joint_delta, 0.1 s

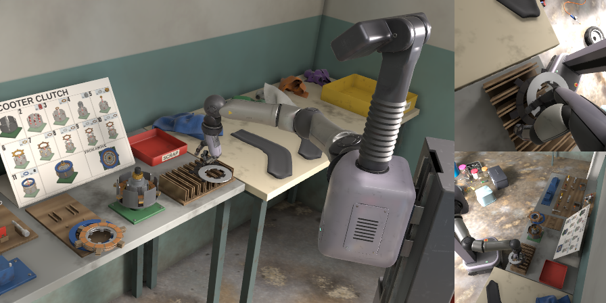R joints 65 71 114 67 83 84 14, 501 -494 79, 61 -20 -77, -72 26 -64, 14, tips 13 21 105, 13 58 106, 6 37 62, -8 34 55. Torso joints 761. Base. Camera 219 1015 919, 12 -88 -47, -98 -18 10

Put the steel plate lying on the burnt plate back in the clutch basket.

R494500494502500487503499t500500500i500500500m500500500r500500499 B500500500
